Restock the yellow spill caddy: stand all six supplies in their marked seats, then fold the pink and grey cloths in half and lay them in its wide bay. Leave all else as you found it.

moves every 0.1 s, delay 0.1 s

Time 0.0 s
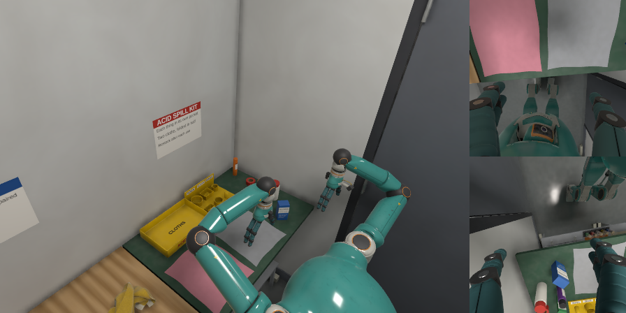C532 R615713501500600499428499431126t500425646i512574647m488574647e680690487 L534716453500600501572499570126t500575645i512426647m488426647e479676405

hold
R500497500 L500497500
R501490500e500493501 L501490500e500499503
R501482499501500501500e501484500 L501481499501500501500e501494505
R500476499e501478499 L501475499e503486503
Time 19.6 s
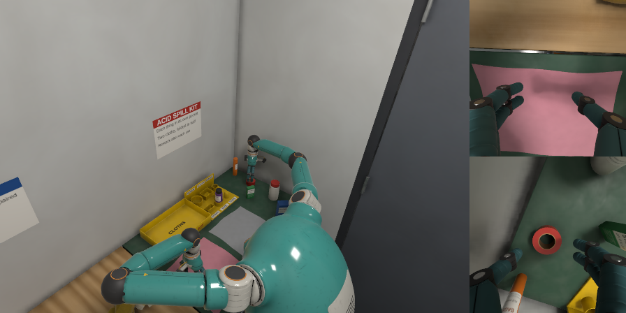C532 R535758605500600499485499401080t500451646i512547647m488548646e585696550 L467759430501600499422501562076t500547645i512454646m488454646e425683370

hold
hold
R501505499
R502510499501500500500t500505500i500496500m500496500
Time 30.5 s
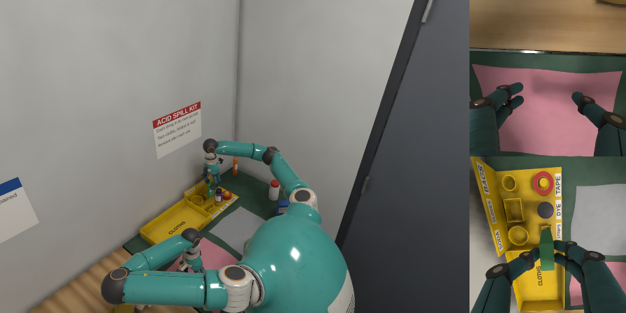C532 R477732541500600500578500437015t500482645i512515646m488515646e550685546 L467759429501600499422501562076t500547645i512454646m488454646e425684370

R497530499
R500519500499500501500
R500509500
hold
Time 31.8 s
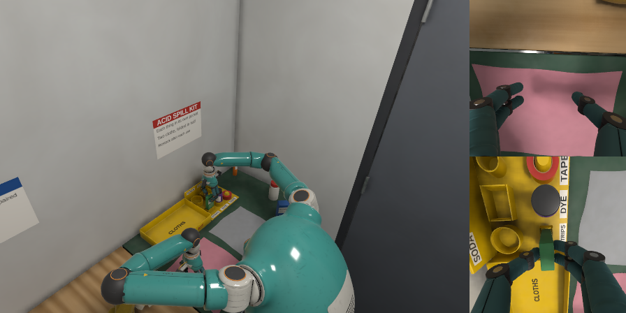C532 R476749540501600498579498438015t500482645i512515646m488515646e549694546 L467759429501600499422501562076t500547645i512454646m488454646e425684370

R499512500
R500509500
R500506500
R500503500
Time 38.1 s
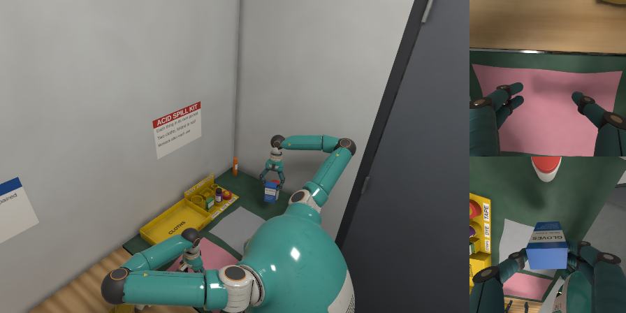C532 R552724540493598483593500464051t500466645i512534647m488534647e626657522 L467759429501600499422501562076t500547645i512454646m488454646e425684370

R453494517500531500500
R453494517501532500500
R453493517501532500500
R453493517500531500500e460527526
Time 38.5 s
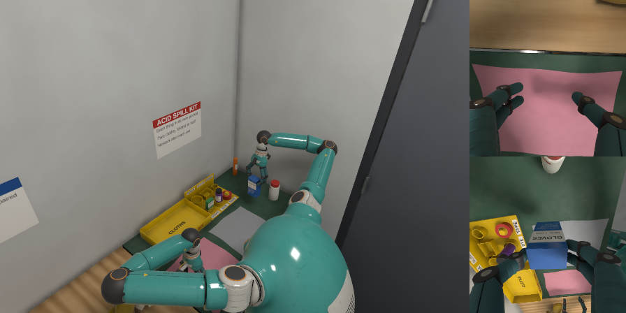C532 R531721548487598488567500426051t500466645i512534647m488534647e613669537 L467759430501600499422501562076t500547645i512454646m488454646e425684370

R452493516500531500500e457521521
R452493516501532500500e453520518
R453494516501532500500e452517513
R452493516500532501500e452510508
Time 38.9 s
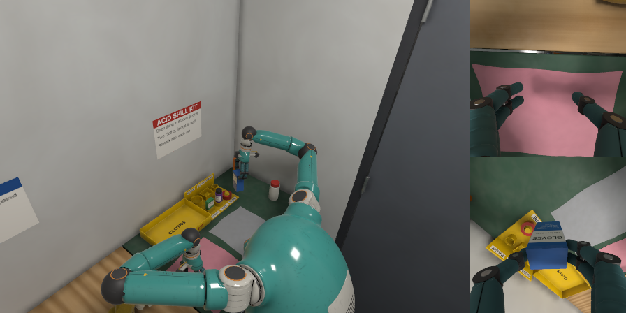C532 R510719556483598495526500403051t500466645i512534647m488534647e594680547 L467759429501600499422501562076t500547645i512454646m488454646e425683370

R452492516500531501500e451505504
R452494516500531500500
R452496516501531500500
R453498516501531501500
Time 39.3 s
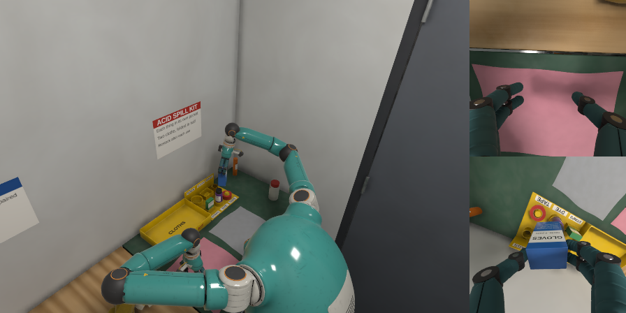C532 R490716563483598503480499402051t500466645i512534647m488534647e572683550 L467759429501600499422501562076t500547645i512454646m488454646e425684370

R456507515500529500500
R463520513500524500500
R472531510501518501500
R484537506501511501500
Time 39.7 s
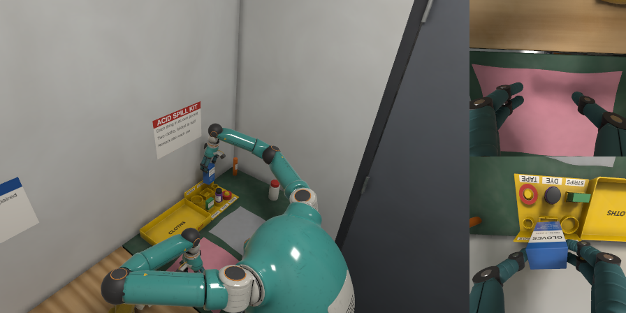C532 R472722569486598510444500417051t500466645i512534647m488534647e551684546 L467759429501600499422501562076t500547645i512454646m488454646e425683370

R492538503500505501500
R497530502500502501500
R499518501
R500508500
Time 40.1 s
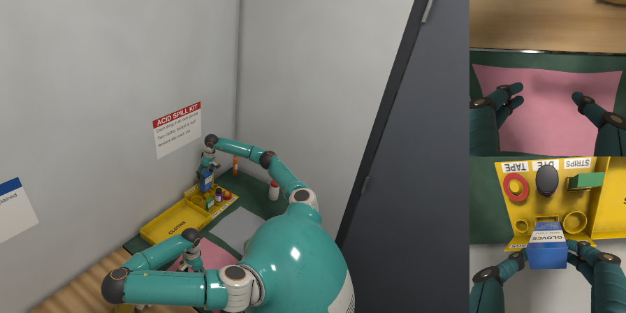C532 R469736571486598511437500422051t500466645i512534647m488534647e548691545 L467759430501600499422501562076t500547645i512454646m488454646e425683370

hold
hold
hold
R501502499
R502505499501500499500
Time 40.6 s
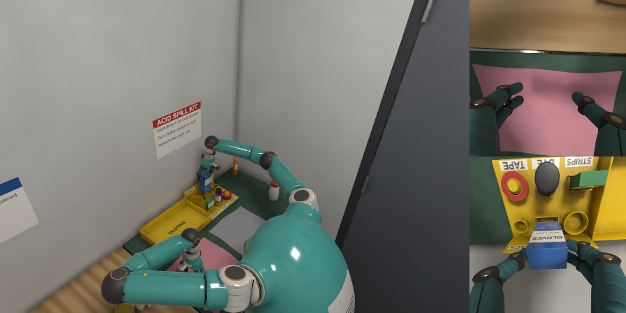C532 R469737571485598512437500422051t500466645i512534647m488534647e548692545 L467759430501600499422501562076t500547645i512454646m488454646e425683370

R503509499502499499500
R502512499
R501515500
R500515500
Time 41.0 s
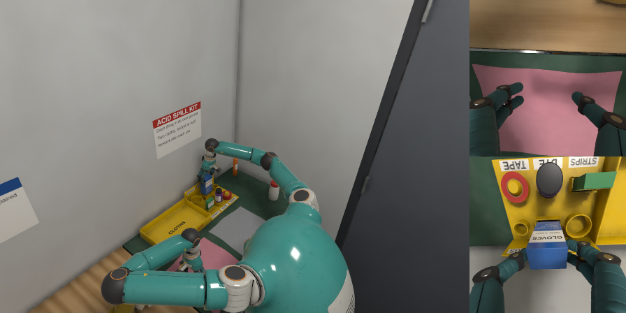C532 R470741571486598513438502421051t500466645i512534647m488534647e549694546 L467759429501600499422501562076t500547645i512454646m488454646e425683370

R500514499
R499511500
R500509500
R500506500
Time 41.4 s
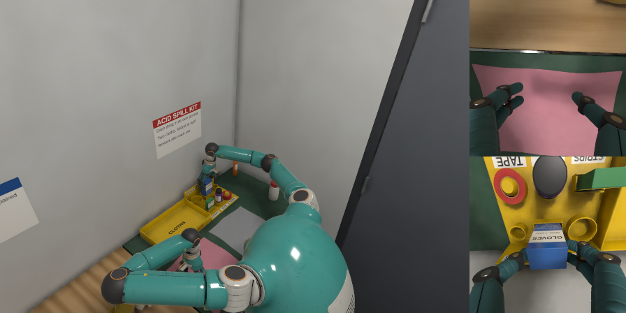C532 R470747571486598513438502421051t500466645i512534647m488534647e550696546 L467759429501600499422501562076t500547645i512454646m488454646e425683370

R500503500
hold
hold
Rt500505499i500496499m500496499
R500500500t500499500i500499500m500499500
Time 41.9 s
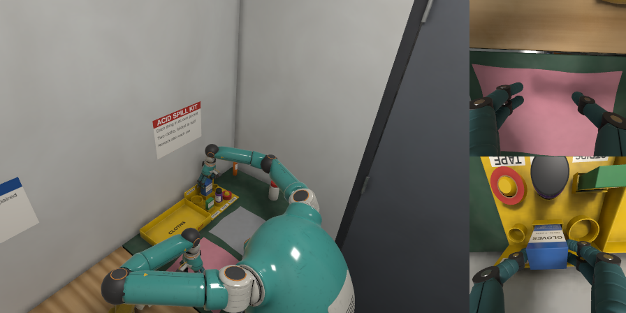C532 R470748570486598513438502421052t500465645i512534647m488534647e550697546 L467759429501600499422501562076t500547645i512454646m488454646e425683370

Rt500498500i500501500m500501500
R500498501t500498500i500503500m500503500
R500493501t500497500i500504500m500504500
R501485500t500495500i500505500m500505500
R506478500500501500500i500504500
R513475500t500496500i500504500m500504500
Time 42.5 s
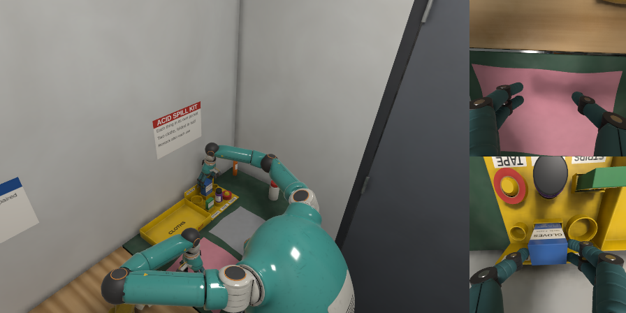C532 R470745571486598513438502421060t500461645i512538647m488538647e550696546 L467759430501600499422501562076t500547645i512454646m488454646e425683370

R529482501501502501500t500496500i500504500m500504500
R544491501501504501500
R557496502500505501500
R563497502500505501500
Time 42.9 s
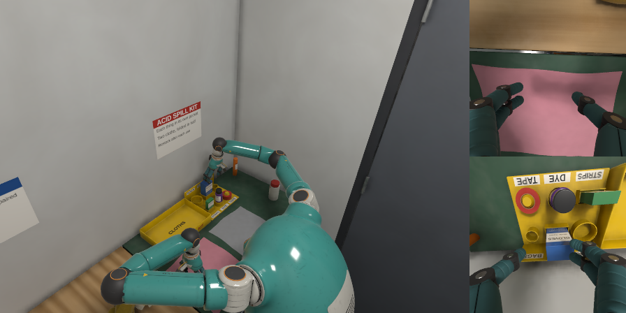C532 R482738571486598515435502424069t500456645i512542647m488542647e562692549 L467759429501600499422501562076t500547645i512454646m488454646e425683370

R566497502500505501500i500501500m500501500
R565497501500505501500
R565497501500505501500
R565497501500505501500
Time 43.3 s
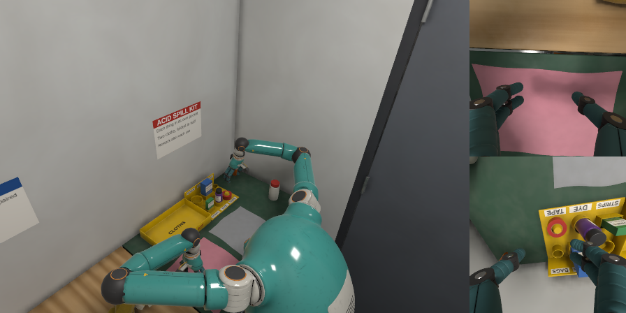C532 R510736571485597517430501429070t500456645i512543647m488543647e591685549 L467759430501600499422501562076t500547645i512454646m488454646e425683369

R566497502500505501500
R566497502500505501500
R565497502500506501500e542453454
R563497502501506501500e535461453
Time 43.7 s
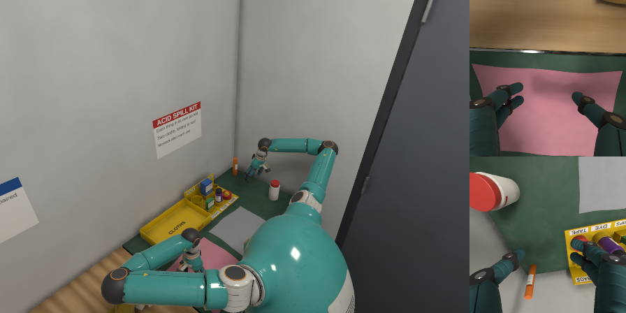C532 R538734571484597519425501434070t500456645i512543647m488543647e616666534 L467759430501600499422501562076t500547645i512454646m488454646e425683369

R557498502501505501500e527471457
R548501501500504501500e519480466
R530506501
R515509501500501500500
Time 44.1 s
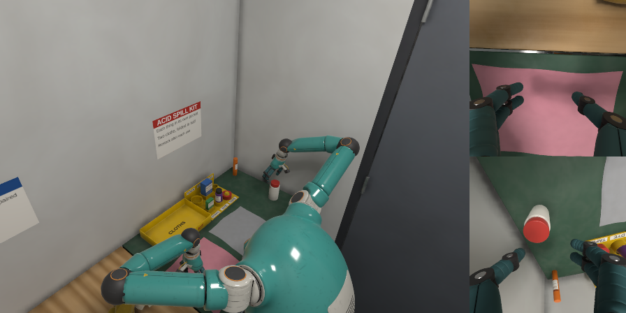C532 R563733572483596522420500440070t500456645i512543647m488543647e628653516 L467759429501600499422501562076t500547645i512454646m488454646e425684370

R505508501
hold
R500500500
hold
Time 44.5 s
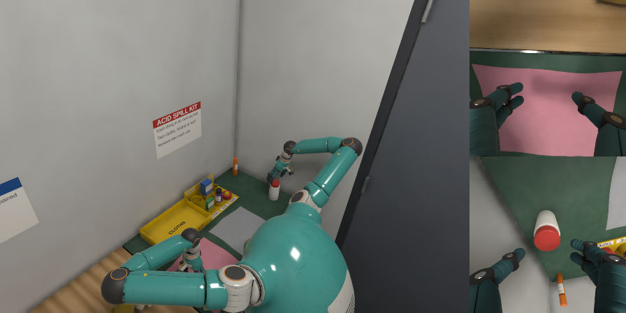C532 R567736572484596522420500441070t500456645i512543647m488543647e629652515 L467759429501600499422501562076t500547645i512454646m488454646e425684370

R500501500
R500505500
R501509500t500504500i500496500m500496500
R501515500t500505500i500495500m500495500
R500519500t500505500i500495500m500495500
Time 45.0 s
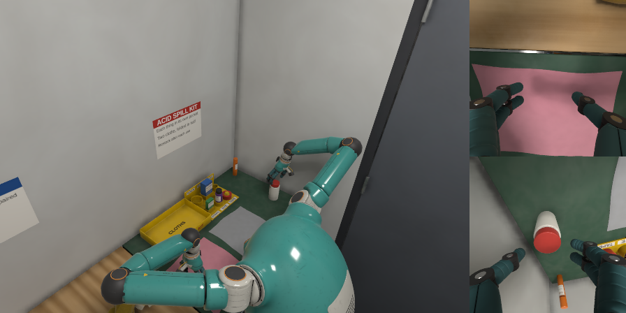C532 R567738572484596522420500441069t500456645i512543647m488543647e629652515 L467759429501600499422501562076t500547645i512454646m488454646e425684370

R500517500t500505500i500495500m500495500
R500512500t500505500i500495500m500495500
R500506500t500505500i500495500m500495500
Rt500505500i500495500m500495500
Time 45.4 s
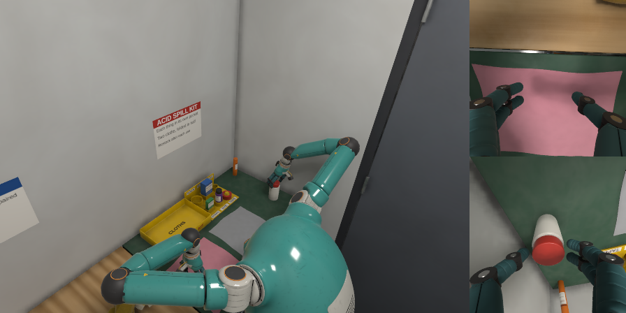C532 R567745572484596522420500441057t500463645i512537647m488536647e627653518 L467759430501600499422501562076t500547645i512454646m488454646e425684370

Rt500505500i500495500m500495500
Rt500505500i500495500m500495500
Rt500505500i500495500m500495500
Rt500499500i500495500m500499500
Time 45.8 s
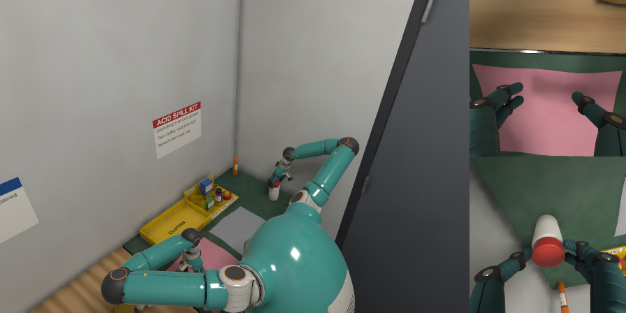C532 R567745572484596522420500441046t500468645i512531647m488531647e627653518 L467759430501600499422501562076t500547645i512454646m488454646e425684370

Rt500504499i500497499m500497499
Rt500513497i500492498m500491498
R500499500t500522493i500487496m500485496
R500494500t500523493i500484496m500483496
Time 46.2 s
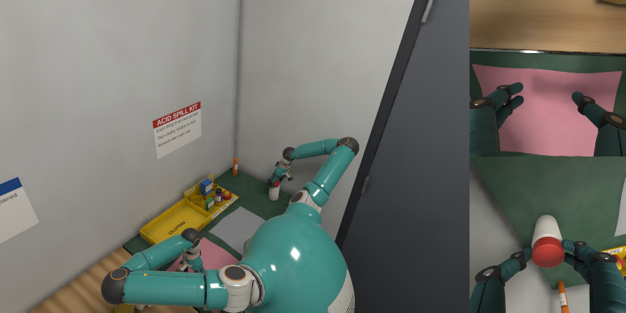C532 R567745572484596522420500441042t500469645i512529646m488529647e627653518 L467759430501600499422501562076t500547645i512454646m488454646e425684370

R500486500t500522493i500483496m500482496
R498473500m500482495
R494463499500498500500e507498491
R484463497500495500500i500483495
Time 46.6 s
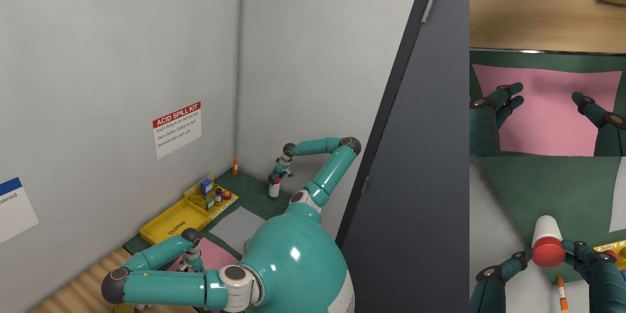C532 R567737572484596522420500440041t500470645i512528647m488529647e628652516 L467759430501600499422501562076t500547645i512454646m488454646e425684370

R472469495500492500500
R458476493500488500500
R448481492501485500500
R444484491501484500500
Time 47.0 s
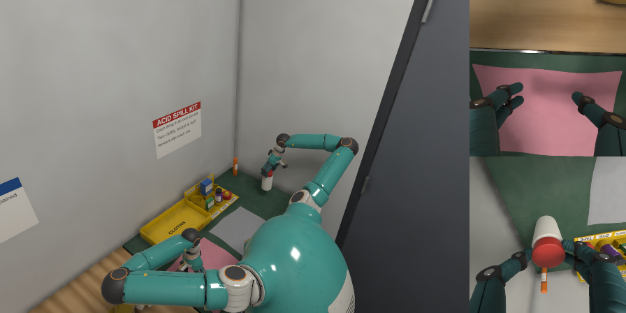C532 R552725570481596519429500429041t500470645i512528647m488529647e627654519 L467759430501600499422501562076t500547645i512454646m488454646e425683370

R442484491500484500500
R442483491500484500500
R442483491500484501500
R442483491501484501500e447537534
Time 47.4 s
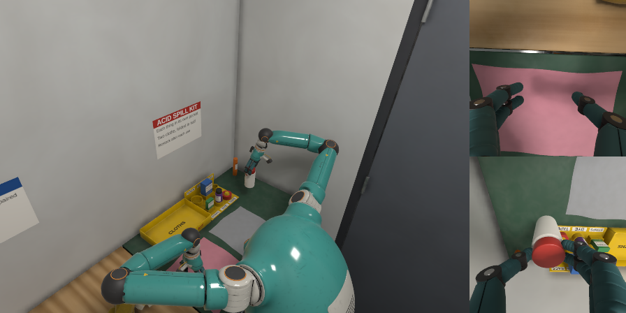C532 R527718566477596514448500415041t500470645i512528647m488529647e614668536 L467759430501600499422501562076t500547645i512454646m488454646e425683370

R442484491501484500500e441529526
R442484490500484500500e436521519
R442484490500484500500e438513511
R442484490501484501500
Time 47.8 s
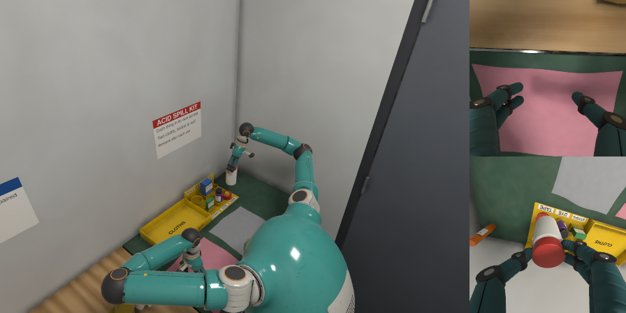C532 R501712562475596508470500405041t500470645i512528647m488529647e589681549 L467759430501600499422501562076t500547645i512454646m488454646e425684370

R441487490501483501500
R441495490500484500500
R443501491500485501500
R451511492500487501500
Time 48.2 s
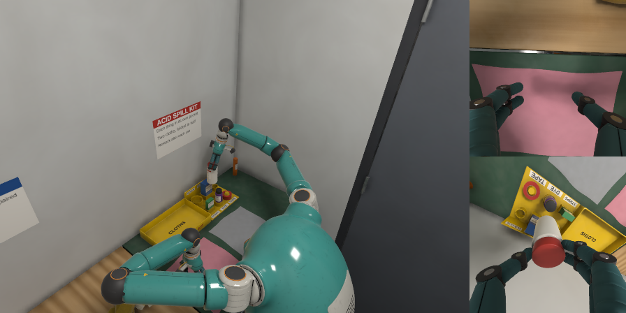C532 R476708558474596501494499400041t500470645i512528647m488529647e561683548 L467759430501600499422501562076t500547645i512454646m488454646e425684370

R461521493501489501500
R471530495501492501500
R480536497500495501500
R489539499500497501500
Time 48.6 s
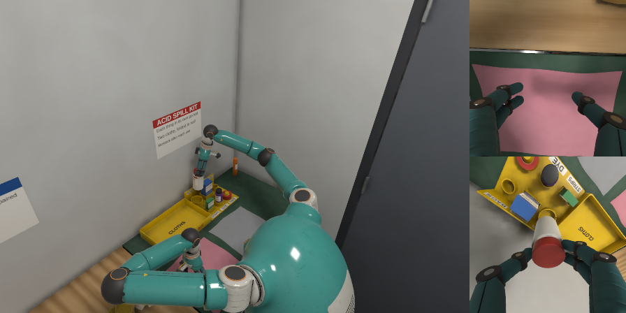C532 R460719555473596498509500400041t500470645i512528647m488529647e545686544 L467759429501600499422501562076t500547645i512454646m488454646e425684370

R495536500
R498528500
R499517499
R500507499
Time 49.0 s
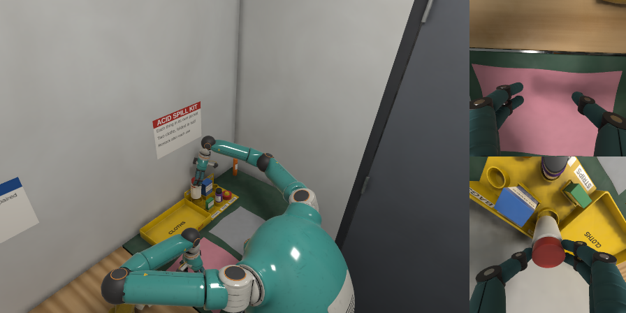C532 R458733556473596497511500401041t500470645i512528647m488529647e545694544 L467759430501600499422501562076t500547645i512454646m488454646e425684370

hold
R501499500
hold
hold
R500500500499500499500
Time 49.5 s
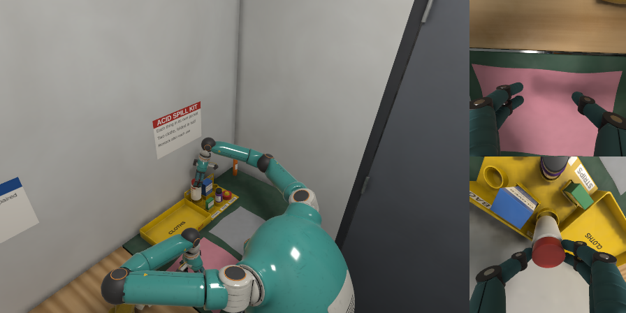C532 R458735555473596497511500401041t500470645i512528647m488529647e545695544 L467759430501600499422501562076t500547645i512454646m488454646e425684370

R500501500
R500502500498500498500
R500504500498500498500
R500508500
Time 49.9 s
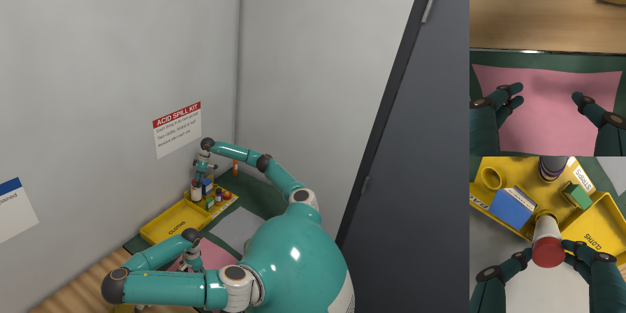C532 R458736555475597495511498401041t500470645i512528647m488529647e544695544 L467759430501600499422501562076t500547645i512454646m488454646e425684370

R500511500500500499500
R500513500
R500512500
R500511500
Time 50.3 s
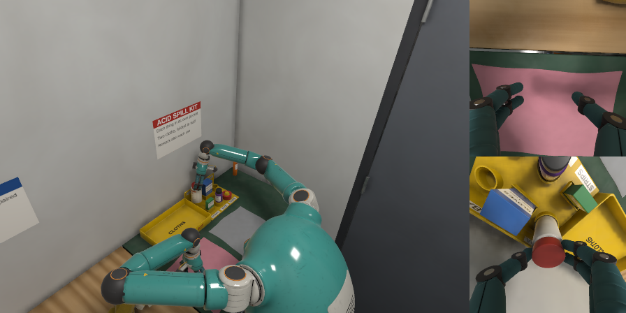C532 R458741555476597495511497401041t500470645i512528647m488529647e543697543 L467759430501600499422501562076t500547645i512454646m488454646e425684370

R500508500
R500506499
R500504499
R500502500
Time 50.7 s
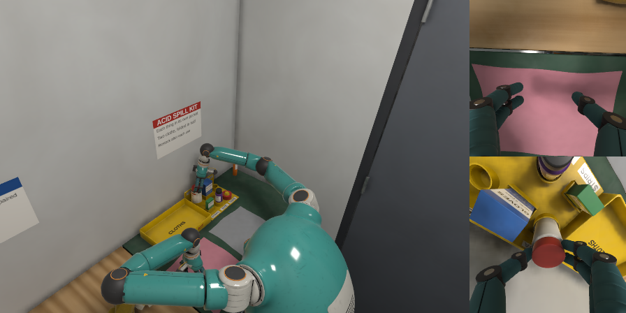C532 R458745555476597495511497401041t500470645i512528647m488529647e544699543 L467759430501600499422501562076t500547645i512454646m488454646e425684370

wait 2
Rt500511497i500491498m500491498
Rt500500501i500500501m500499500
Rt500499500i500502500m500501500
R501498500t500498500i500503500m500503500
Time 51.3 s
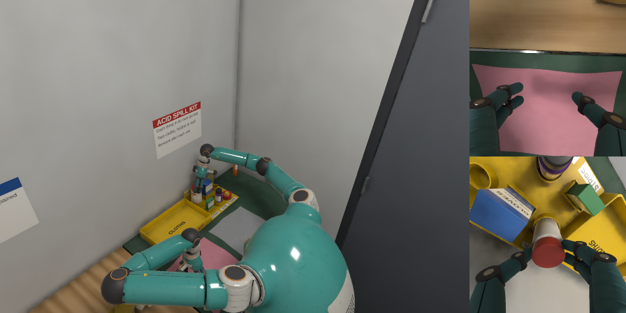C532 R458745555476597495511497401043t500469645i512529647m488530647e544699543 L467759429501600499422501562076t500547645i512454646m488454646e425684370

R501493500t500497500i500504500m500504500
R501486501t500495500i500506500m500505500
R503480504499502501500
R507478510499505501500t500501500i500500499m500499500
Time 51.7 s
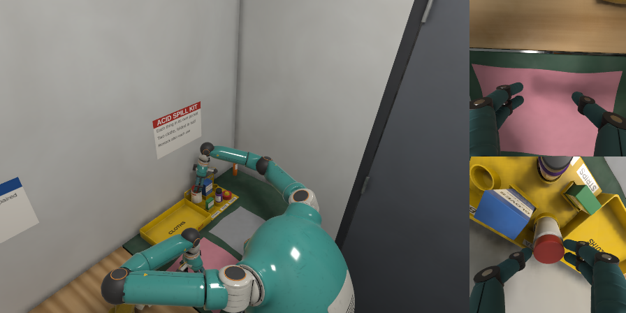C532 R458742555476597495511498401051t500466646i512533647m488534647e544698543 L467759430501600499422501562076t500547645i512454646m488454646e425684370

R515485520500510502500t500502500i500498500
R523493530501516504500i500498500
R530497540501521506500
R535497547501525506500
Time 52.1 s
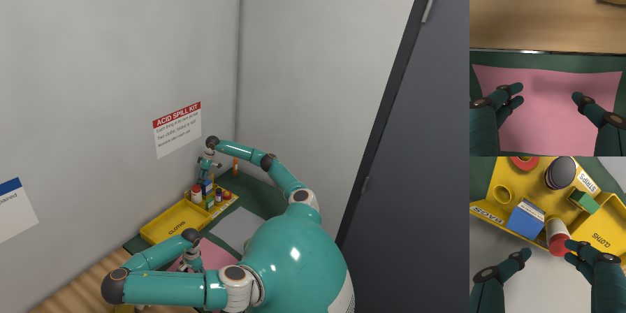C532 R464735563472596499496498400051t500466646i512534647m488534647e551695546 L467759429501600499422501562076t500547645i512454646m488454646e425684370

R538497550501527506500
R538497550502527507500
R538497550503527506500
R538497551504527505500
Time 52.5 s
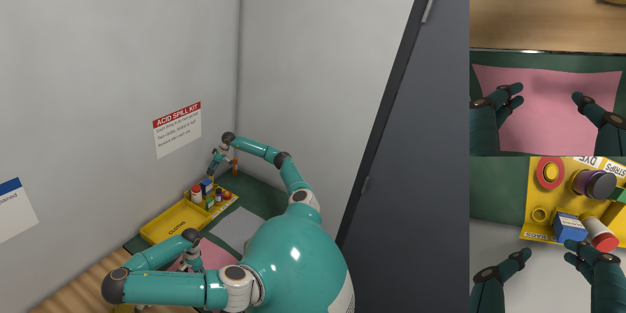C532 R480734585465592514459498409050t500466646i512533647m488533647e568694550 L467759430501600500422501562076t500547645i512454646m488454646e425684369

R537497551505527505500
R537497551505527505500
R536498550505527504500
R533498547506526503500
